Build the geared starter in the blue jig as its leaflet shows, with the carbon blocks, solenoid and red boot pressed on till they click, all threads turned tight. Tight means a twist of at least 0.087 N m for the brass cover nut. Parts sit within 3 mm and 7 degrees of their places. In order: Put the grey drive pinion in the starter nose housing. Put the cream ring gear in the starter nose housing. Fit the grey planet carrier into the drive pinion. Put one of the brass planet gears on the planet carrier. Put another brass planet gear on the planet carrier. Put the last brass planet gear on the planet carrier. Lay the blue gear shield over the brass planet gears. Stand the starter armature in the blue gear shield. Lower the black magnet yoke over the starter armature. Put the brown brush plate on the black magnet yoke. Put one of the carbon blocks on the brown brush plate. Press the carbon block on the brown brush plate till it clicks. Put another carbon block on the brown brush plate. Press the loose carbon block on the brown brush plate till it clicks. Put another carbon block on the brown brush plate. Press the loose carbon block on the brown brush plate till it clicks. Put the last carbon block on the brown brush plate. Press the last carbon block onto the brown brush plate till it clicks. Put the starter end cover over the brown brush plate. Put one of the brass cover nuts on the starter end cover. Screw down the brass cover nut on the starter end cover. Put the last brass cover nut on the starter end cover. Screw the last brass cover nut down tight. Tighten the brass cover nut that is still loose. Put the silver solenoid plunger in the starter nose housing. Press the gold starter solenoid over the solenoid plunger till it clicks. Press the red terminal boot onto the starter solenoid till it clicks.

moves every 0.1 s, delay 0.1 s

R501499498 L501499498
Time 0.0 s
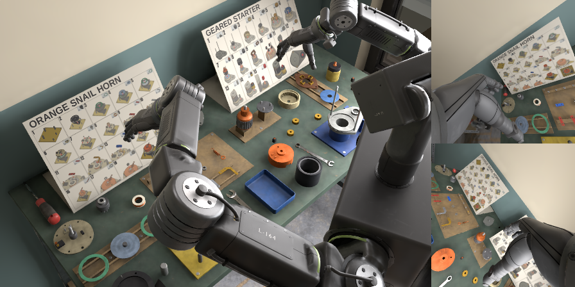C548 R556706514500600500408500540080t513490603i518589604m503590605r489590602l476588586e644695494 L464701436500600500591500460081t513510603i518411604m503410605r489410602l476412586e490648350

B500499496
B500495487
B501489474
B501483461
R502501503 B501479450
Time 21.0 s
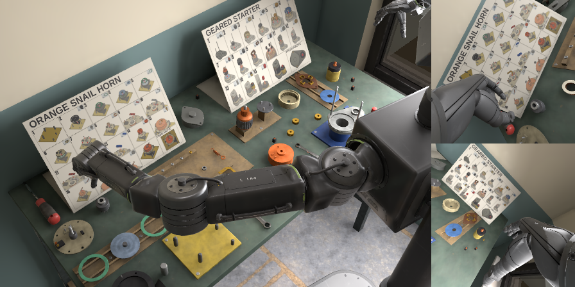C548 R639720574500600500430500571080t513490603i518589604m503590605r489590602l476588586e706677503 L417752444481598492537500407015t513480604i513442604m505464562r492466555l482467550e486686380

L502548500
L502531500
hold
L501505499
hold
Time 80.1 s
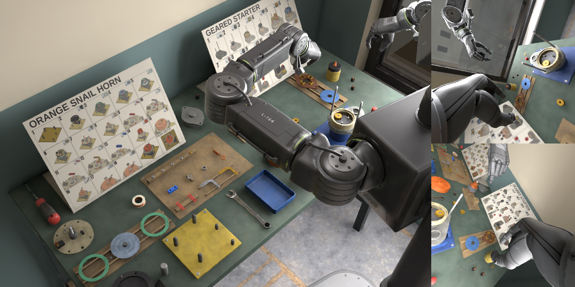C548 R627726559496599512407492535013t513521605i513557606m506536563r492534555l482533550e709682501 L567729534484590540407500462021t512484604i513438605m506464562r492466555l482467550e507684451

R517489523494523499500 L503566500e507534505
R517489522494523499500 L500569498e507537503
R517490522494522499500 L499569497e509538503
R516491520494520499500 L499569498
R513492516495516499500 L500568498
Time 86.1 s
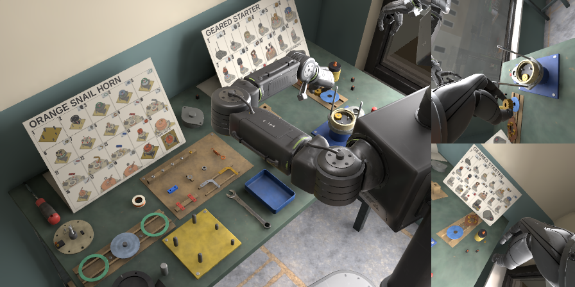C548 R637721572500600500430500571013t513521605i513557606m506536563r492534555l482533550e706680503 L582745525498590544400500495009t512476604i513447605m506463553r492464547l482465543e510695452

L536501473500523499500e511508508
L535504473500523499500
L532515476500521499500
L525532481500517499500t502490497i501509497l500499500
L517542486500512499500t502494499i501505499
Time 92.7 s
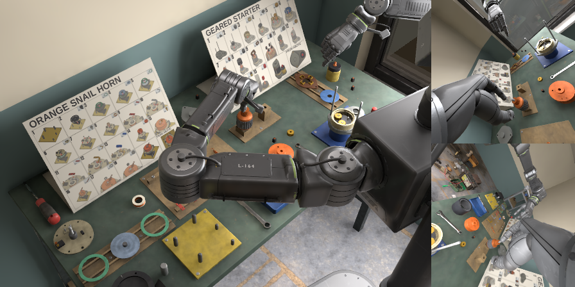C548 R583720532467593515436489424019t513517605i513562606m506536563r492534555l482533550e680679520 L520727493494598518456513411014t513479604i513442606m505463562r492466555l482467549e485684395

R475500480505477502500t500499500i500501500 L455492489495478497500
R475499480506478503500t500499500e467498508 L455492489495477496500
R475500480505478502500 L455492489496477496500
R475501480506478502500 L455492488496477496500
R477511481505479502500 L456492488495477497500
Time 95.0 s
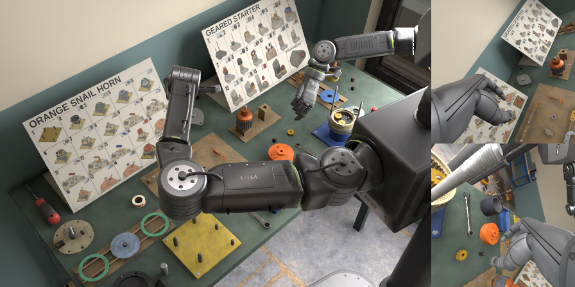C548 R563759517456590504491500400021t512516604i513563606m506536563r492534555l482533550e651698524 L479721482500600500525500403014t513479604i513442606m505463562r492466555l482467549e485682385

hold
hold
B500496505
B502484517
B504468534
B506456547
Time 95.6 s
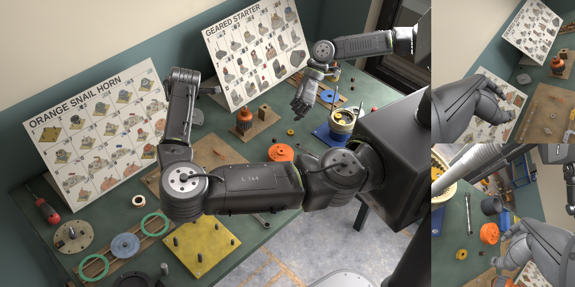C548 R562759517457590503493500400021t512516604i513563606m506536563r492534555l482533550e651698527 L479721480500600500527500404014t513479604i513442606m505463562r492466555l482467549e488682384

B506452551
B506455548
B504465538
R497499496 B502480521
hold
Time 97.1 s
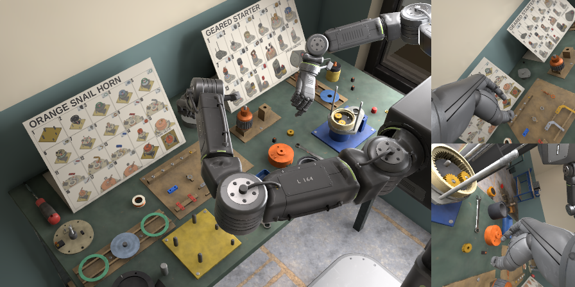C548 R563761522457590495511500401021t512516604i513563606m506536563r492534555l482533550e647700546 L488720471500600500544500410014t513479604i513442606m505463562r492466555l482467549e513682377

R499545498e490523492
R501543499
R501534500
R502520499
hold
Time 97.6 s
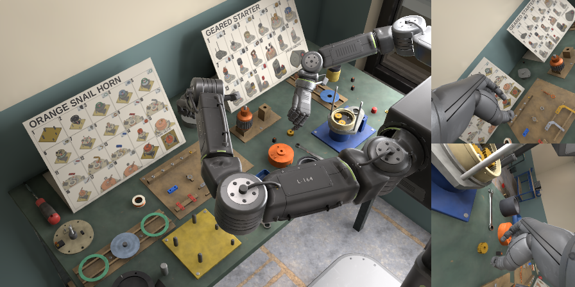C548 R562776522457590495511500401021t512516604i513563606m506536563r492534555l482533550e644707544 L488721471500600500544500410014t513479604i513442606m505463562r492466555l482467549e513682377

hold
hold
hold
R501508501
R501515501
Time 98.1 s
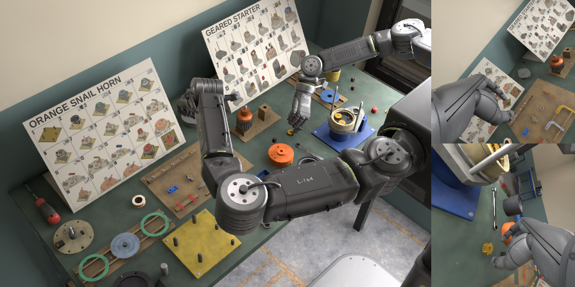C548 R562779522457590495511500401021t512516604i513563606m506536563r492534555l482533550e644709543 L488720471500600500544500410014t513479604i513442606m505463562r492466555l482467549e513682377

R502518500
R501515500
R502509500
R501504500
hold
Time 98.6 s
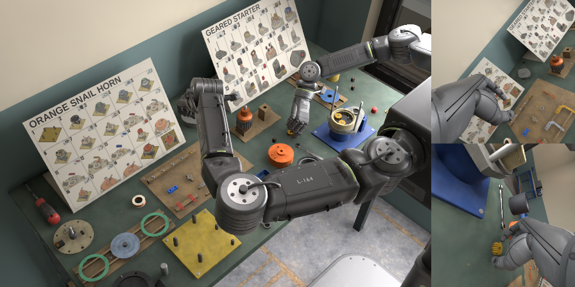C548 R562785522457590495511500401021t512516604i513563606m506536563r492534555l482533550e643713541 L488720471500600500544500410014t513479604i513442606m505463562r492466555l482467549e513682377

Rt500503500i500496500
Rt500505500i500494500
Rt500505500i500494500
Rt500505500i500493500
Rt500504500i500493500
Rt500504500i500493500
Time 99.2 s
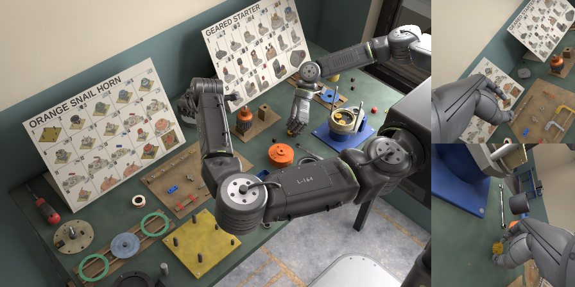C548 R562785522457590495511500401013t513521604i513557606m506536563r492534555l482533550e642713541 L488720471500600500544500410014t513479604i513442606m505463562r492466555l482467549e513682377

Rt500502500i500498499
Rt501505499i501493498m500500499
Rt501511497i502488496m500500498r500500498l500501498
Rt501516495i502484494m500500497l501500498
Ri502485495r500500497
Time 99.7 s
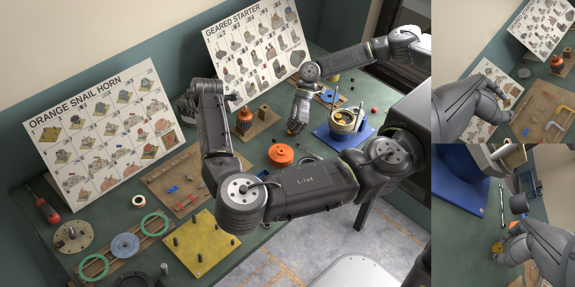C548 R562785522457590495511500401009t513522605i513552606m506536562r492534555l482533549e642713541 L488720471500600500544500410014t513479604i513442606m505463562r492466555l482467549e513682377

Rt501516495i502485495m500500497l501500498
Rm500500497r500500498
Rr499500498l500500498
Rm500500497r499500498l500500498
hold
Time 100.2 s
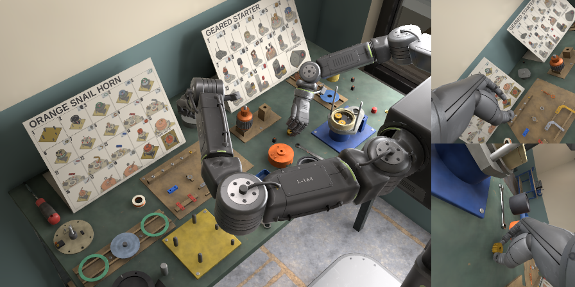C548 R562785522457590495511500401008t512524604i513552606m506536557r492534551l482533545e642713541 L488720471500600500544500410014t513479604i513442606m505463562r492466555l482467549e513682377

Rt502515496m500500497r500500498l500500498
R502492500
R502478500
R502460500m500501498r500501498l500501499e506475510
R501444499
R501434499
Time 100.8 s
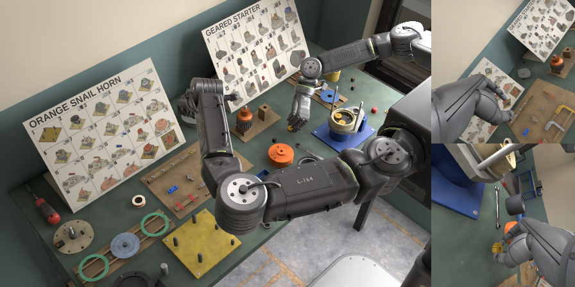C548 R562777522456590496511500401008t512523604i513552606m506537553r492534548l482534544e645706544 L488720471500600500544500410014t513479604i513442606m505463562r492466555l482467549e513682377

R502430499e510463510
R503428500500500500500e509464508
R505428499e509465506
R516435499e518468506
R533447498499498499500e530474506
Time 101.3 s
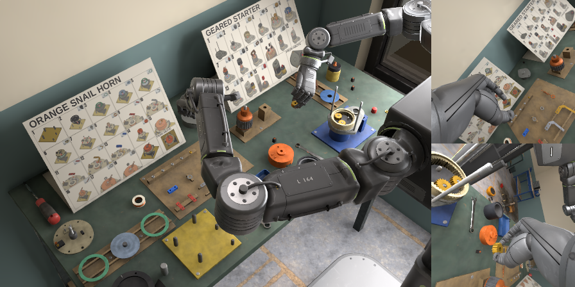C548 R563750522456590496510501401008t512523604i513552606m506537553r492534548l482534543e649693547 L488720471500600500544500410014t513479604i513442606m505463562r492466555l482467549e513682377

R550464497499496499500e545482506
R563479496499495498500e554489502
R570492495499495498500e559496499
R572499495499495498500e562501495
R568510495499496498500e558504492
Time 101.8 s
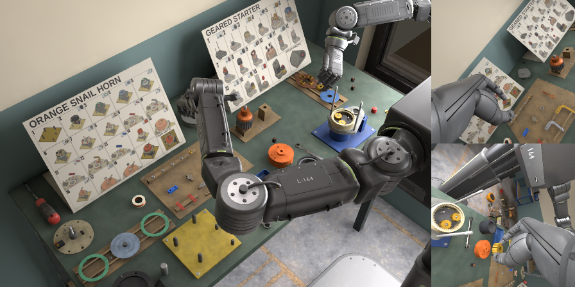C548 R586735521457590494515500401008t512523604i513552606m506537553r492534548l482534543e674685549 L488720471500600500544500410014t513479604i513442606m505463562r492466555l482467549e513682377

R561525496499496498500
R546543496499497498500
R527557497
R512560498
R505551499500499499500e491518501
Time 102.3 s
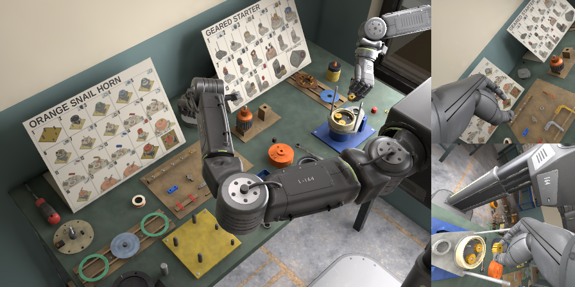C548 R606750519459591491519499402008t512523604i513552606m506537553r492534548l482534543e687692546 L488720471500600500544500410014t513479604i513442606m505463562r492466555l482467549e513682377

R503535499e493511501
R502518499e494505501
hold
hold
hold
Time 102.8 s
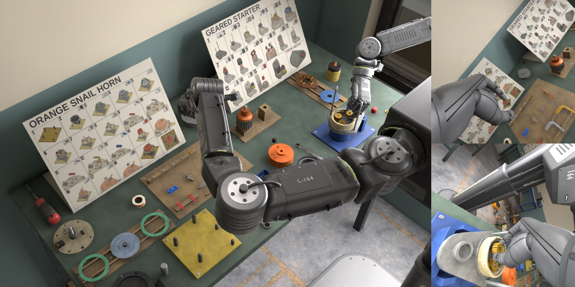C548 R606761519460591491520499402008t512523604i513552606m506537553r492534548l482534543e685695546 L488720471500600500544500410014t513479604i513442606m505463562r492466555l482467549e513682377

Rt503516495r500501499l500501500
hold
R500501499
R500503499501500500500
R500504499
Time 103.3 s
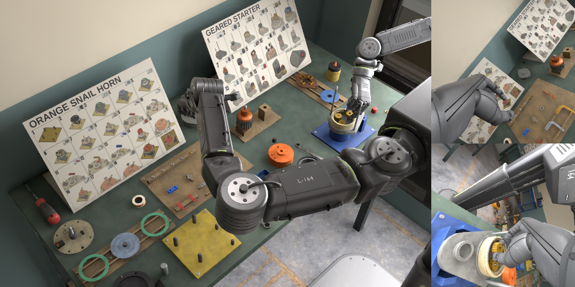C548 R606762519460591491520499402008t513524604i513552606m506537553r492535547l482535543e685695546 L488720471500600500544500410014t513479604i513442606m505463562r492466555l482467549e513682377

R501504499
R501504499
R501504499
hold
hold
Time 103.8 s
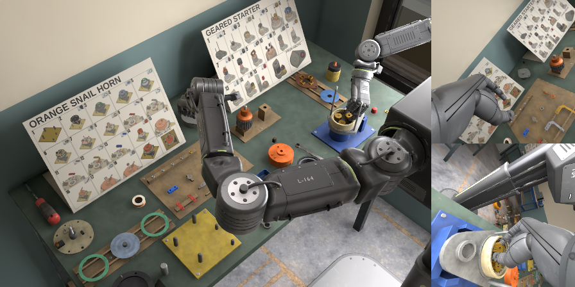C548 R606764519460591492520500402008t513524604i513552606m506537553r492535547l482535543e685696546 L488720471500600500544500410014t513479604i513442606m505463562r492466555l482467549e513682377

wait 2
R501500500t500508498i501492498
Rt500501500i500499500
Rt500499500i500501500
Rt500498500i500501500
Rt500498500i500502500
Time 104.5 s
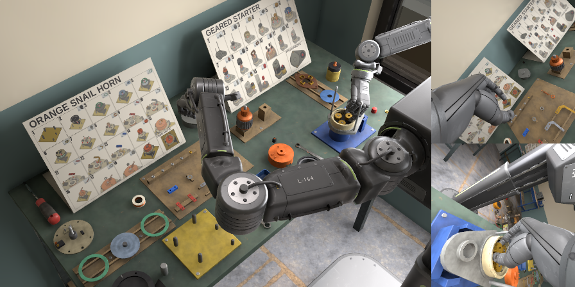C548 R606764519460591492520500402011t513522605i513554606m506537553r492535547l482535543e685696546 L488720471500600500544500410014t513479604i513442606m505463562r492466555l482467549e513682377

Rt500498500i500502500
Ri500504500m500500501r500500501l500500501
Rt501500500m500498503r500498503l500499503
Rt500501500i500502499m500500506r500499505l500499502
Rm499501506r500499503l501498504
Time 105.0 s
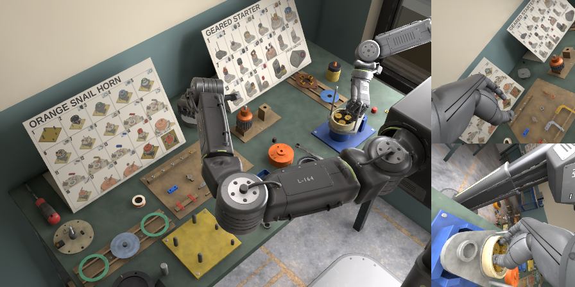C548 R606764519460591492520500402014t513520605i513558606m506536555r492534549l481534545e685696546 L488720471500600500544500410014t513479604i513442606m505463562r492466555l482467549e513682377

Rm499500505r500500502l500500503
Rm500500502r500501503
Rm500500502l500500501
Rm500500502l500500501
Rr500500502
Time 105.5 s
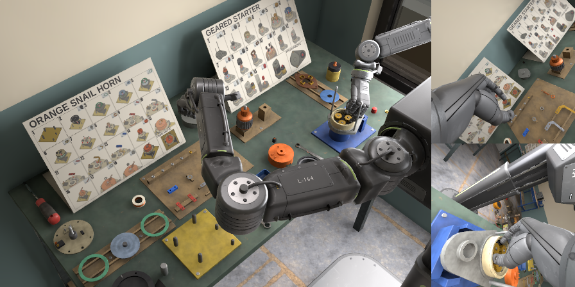C548 R606764519460591492520500402014t513521605i513558605m505537561r492535554l482534548e685696546 L488720471500600500544500410014t513479604i513442606m505463562r492466555l482467549e513682377

Rl500500501
R501498499m500500501
R500488501500501500500r500499501l501499501
R500478506500504499500t500498500i500502500
R499479515499510498500
R498487524499517497500t500497500i500503500
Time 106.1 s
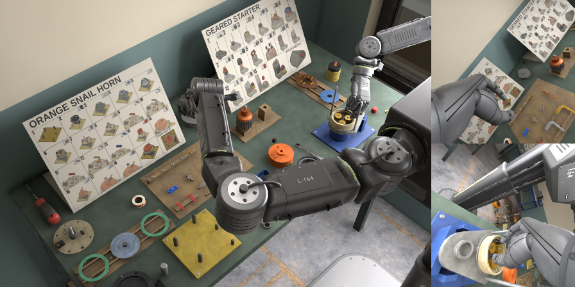C548 R606759521461592493515499401015t513520605i513560605m505536562r492534556l482533550e686694546 L488720471500600500544500410014t513479604i513442606m505463562r492466555l482467549e513682377

R497495531498521496500t500494500i500505500
R497499534498523495500t500497500i500502500e505495499
R497499534498523495500t500493500i500507500
R497499534499524495500t500498500i500502500
R497499534499524495500t500493500i500507500
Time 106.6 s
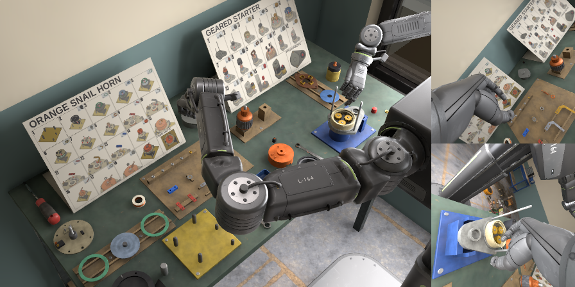C548 R604758536467594503483497402025t513513605i513566605m505536562r492534556l482533550e689692545 L488720471500600500544500410014t513479604i513442606m505463562r492466555l482467549e513682377

R496499534499524496500t500498500i500501500
R496499534499523496500t500493500i500506500
R496499534499523496500t500498500i500501500
R497499534500523495500t500493500i500507500
R496500534500524495500t500498500i500502500
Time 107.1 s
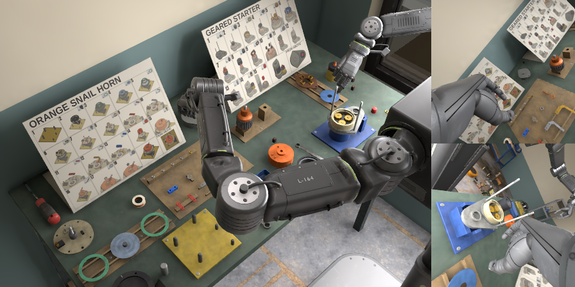C548 R603758549475596510453497412032t512508605i513570605m505536562r492534556l482533550e689692545 L488720471500600500544500410014t513479604i513442606m505463562r492466555l482467549e513682377

R496504534499524495500t500493500i500507500e492496503
R496512533499523496500t500490500i500510500
R497530526499518497500t500487499i500513499
R498546518500512498500i500509499
R500550509500507499500
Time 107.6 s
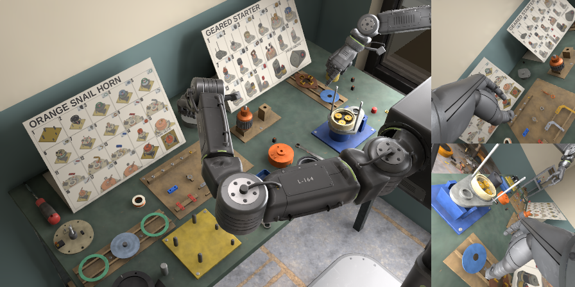C548 R601766564486598515427499432054t512494604i513585605m505536562r492534556l482533550e684694546 L488720471500600500544500410014t513479604i513442606m505463562r492466555l482467549e513682377

R501542503
R501526499501501500500
R501512498
hold
hold
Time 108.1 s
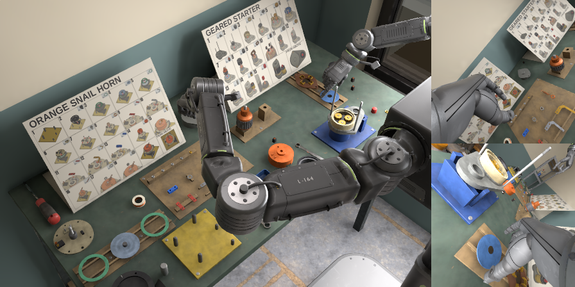C548 R601778565487598515425500434056t512492604i513587604m505536562r492534556l482533550e681699546 L488720471500600500544500410014t513479604i513442606m505463562r492466555l482467549e513682377

hold
hold
R501507499
R501514499e493506500
R501517499e492508500
R500515499e492506500
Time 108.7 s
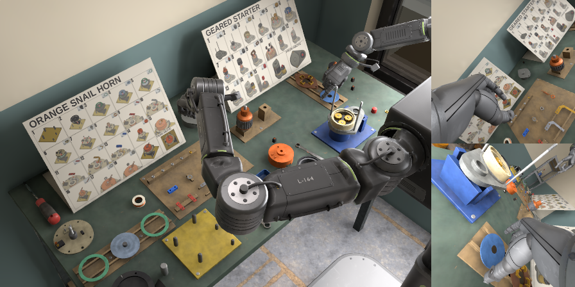C548 R601781565487598515425500434056t512492604i513587604m505536562r492534556l482533550e680701546 L488720471500600500544500410014t513479604i513442606m505463562r492466555l482467549e513682377

hold
hold
hold
Rt500505501i500494501
Rt500507501i500492501
hold
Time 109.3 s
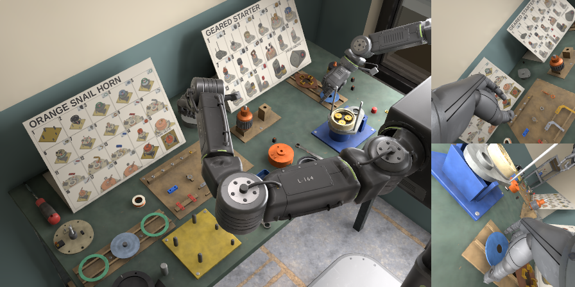C548 R601784565487598516425500434053t512494604i513584605m505536562r492534556l482533550e679702546 L488720471500600500544500410014t513479604i513442606m505463562r492466555l482467549e513682377

Rt500505500i500495500
Rt500503500i500495500
Rt500504500i500498500
Rt500503501i500497501
Rt500508501i500493501m500500498r500500498l500500499
Rt501512501i501487501m500500497l500500498
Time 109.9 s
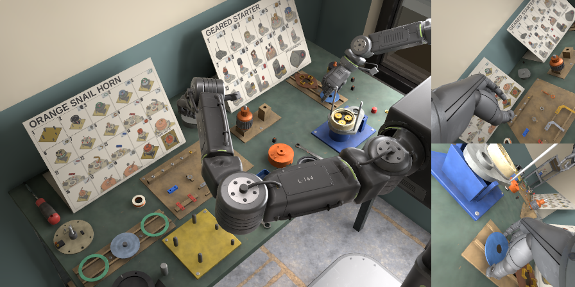C548 R601784565487598516425500434045t512500605i513578605m505536562r492534556l482533550e679702546 L488720471500600500544500410014t513479604i513442606m505463562r492466555l482467549e513682377

Rr500500497l501500498
Rm500500497l501500498
Rt500511500m500500497r500500498l501500498
Ri500490500r500500498l500500498
Rt500510500m500500497r500500498l500500498
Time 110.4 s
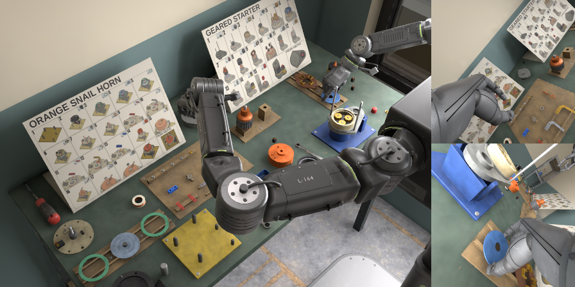C548 R601784565487598516425500434040t513503605i513575606m505537558r492534552l483533547e679702546 L488720471500600500544500410014t513479604i513442606m505463562r492466555l482467549e513682377

hold
Rm500500498r500500498l500500498
Rm500500498r500500498
R501493500
R501480500
R501464499m500501499r499501499l500501499
R501449499
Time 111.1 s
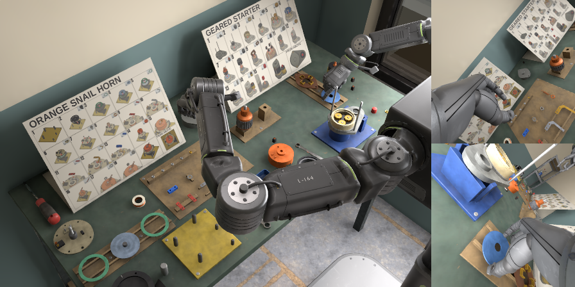C548 R601780565487598516425500434041t512502605i513575606m505537554r492533549l482533544e681699546 L488720471500600500544500410014t513479604i513442606m505463562r492466555l482467549e513682377

R501439499e515473500
R501435499e514471499
R501433499r500501499l500501500e512472499
R501433499
R501434497500499500500
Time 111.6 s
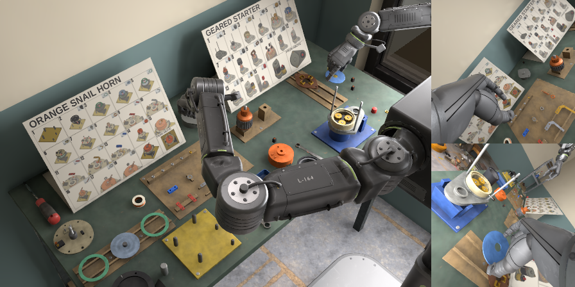C548 R601757565486598516425500434041t512502605i513575606m505538553r491534548l482534543e686690546 L488720471500600500544500410014t513479604i513442606m505463562r492466555l482467549e513682377

R501434493500498500500
R500441482500496499500
R500454465500492499500e506485497
R500470449500489499500e506488497
R500484439499486499500e504493498
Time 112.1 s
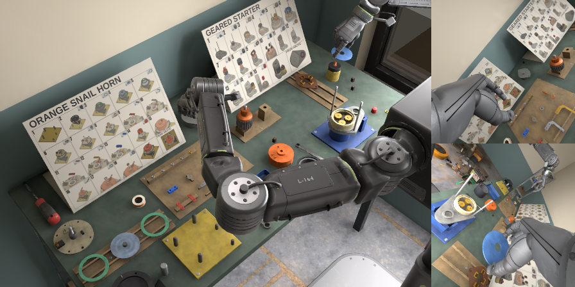C548 R601732560486598516427501431041t512502605i513575606m505538553r491535548l482535543e691682544 L488720471500600500544500410014t513479604i513442606m505463562r492466555l482467549e513682377

R500494435499485499500e502495499
R500499433499485499500
R500506435499486499500
R500515438499486499500
R500530450499489500500
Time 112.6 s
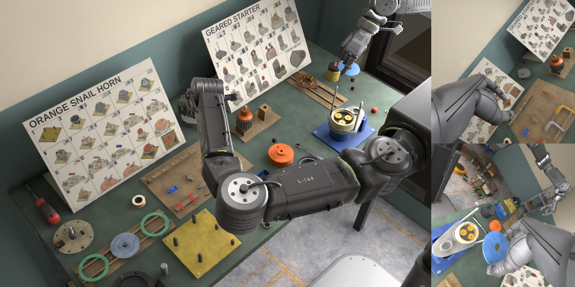C548 R600729531484598513444502417041t512502605i513575606m505538553r491535548l482535543e691680544 L488720471500600500544500410014t513479604i513442606m505463562r492466555l482467549e513682377

R501546466499492500500
R501558481e487517505
R501563491
R501558496
R502547498
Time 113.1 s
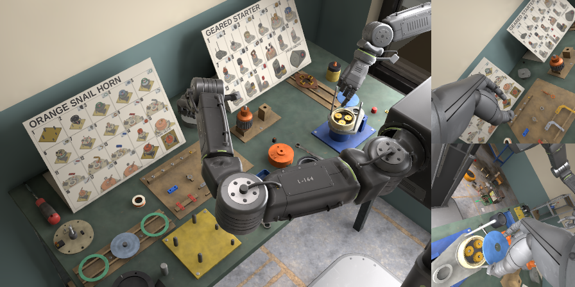C548 R600750519483598511452502412041t512502605i513575606m505538553r491535548l482535543e686687546 L488720471500600500544500410014t513479604i513442606m505463562r492466555l482467549e513682377

R502532499
hold
R501506499
hold
hold
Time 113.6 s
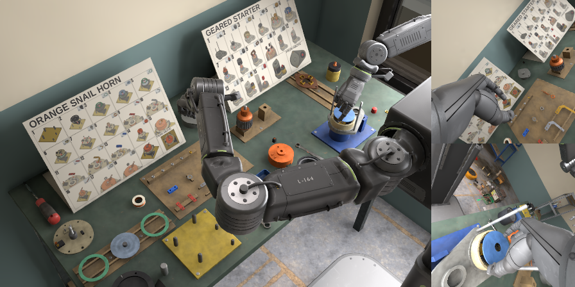C548 R600761519483598511452501412041t512502605i513575606m505538553r491535548l482535543e685690547 L488720471500600500544500410014t513479604i513442606m505463562r492466555l482467549e513682377

hold
R500501500497500495500
R499502500495500491500
R499502500495500491500
hold
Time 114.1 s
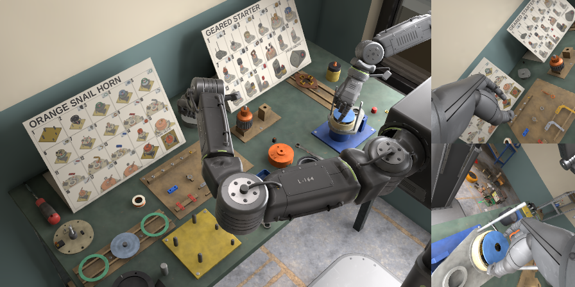C548 R600761519489599507452501412041t512502605i513575606m505538553r491535548l482535543e683690547 L488720471500600500544500410014t513479604i513442606m505463562r492466555l482467549e513682377

R501502499
R501502500
R501502500
R501501500
hold
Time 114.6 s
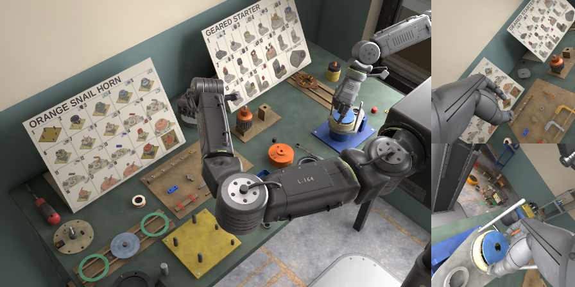C548 R600762519492600506452501412041t512502605i513575606m505538553r491535548l482535543e680691548 L488720471500600500544500410014t513479604i513442606m505463562r492466555l482467549e513682377

hold
hold
Rt501505500i500495500
Rt500501500i500500501
Rt500499500i500501500
Rt500498500i500501500
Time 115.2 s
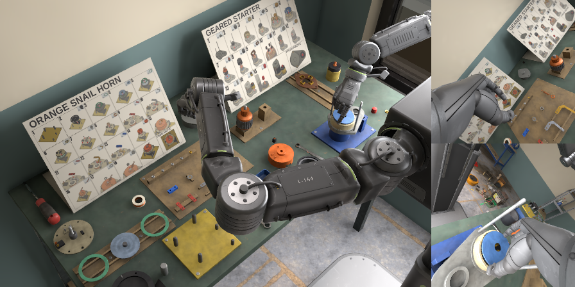C548 R600762519492600506452501412043t512502605i512576606m505538553r491535548l482535543e680691548 L488720471500600500544500410014t513479604i513442606m505463562r492466555l482467549e513682377

Rt500498500i500502500
Rt500497500i500503500
Rt500495500i500506500m500499503r500499502l500500501
Ri500505499m500500505r500499505l500499504
Rt500497500i500504499m500500505
Rt500498500m500500505l500499502
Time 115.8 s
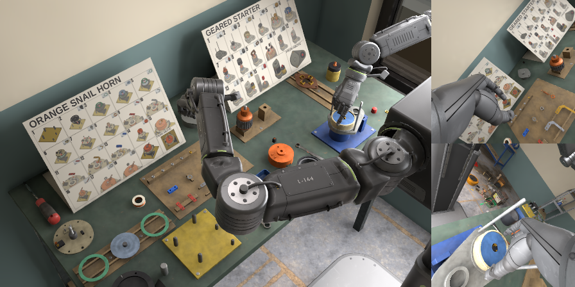C548 R600762519492600506452501412051t512495605i512581606m505537557r492534552l482534546e680691548 L488720471500600500544500410014t513479604i513442606m505463562r492466555l482467549e513682377

Ri500503499m500500504r500500502l500500501
Rm500499504r500500502l500500501
hold
Rm500500501r500500502l501500501
Rl501500501
Rl500500501
R501499499l500500501
R501494499l500500501
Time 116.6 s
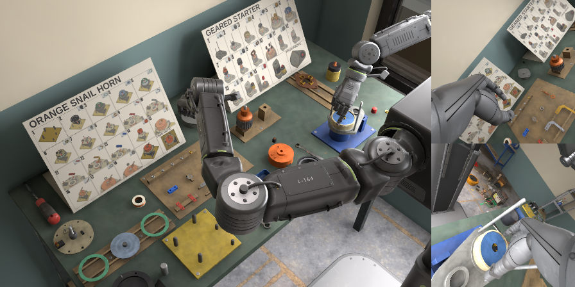C548 R600762519492600506452501412052t512494605i512581606m505537562r492534555l482533549e680691548 L488720471500600500544500410014t513479604i513442606m505463562r492466555l482467549e513682377

R501489499
R501489499e499494500
Re498496500
hold
R501500500
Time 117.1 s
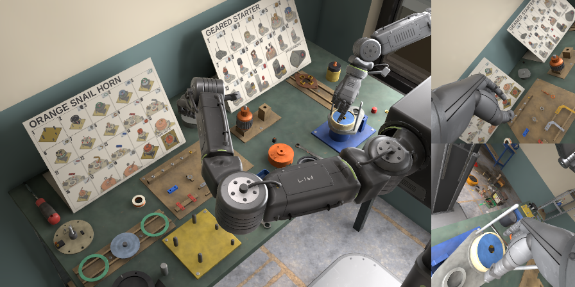C548 R600759519492600506452502412052t512494605i512581606m505537562r492534555l482533549e681689547 L488720471500600500544500410014t513479604i513442606m505463562r492466555l482467549e513681377

R501500500
hold
Rm500500501
Rt501499500i502505499m499501510
Rt501497499i505506498m499512529
Rt500496499i506507498m499537540
Rt500496499i506505499m501549533
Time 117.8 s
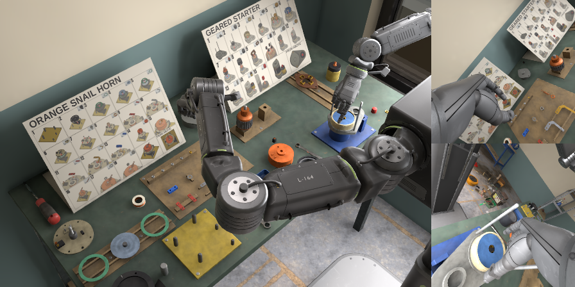C548 R600759519492600506452501412057t513493604i516585606m504540581r492534555l482533549e681689547 L488720471500600500544500410014t513479604i513442606m505463562r492466555l482467549e513681377

Rm501541515
Rm501524502
hold
hold
R501486499m500501500
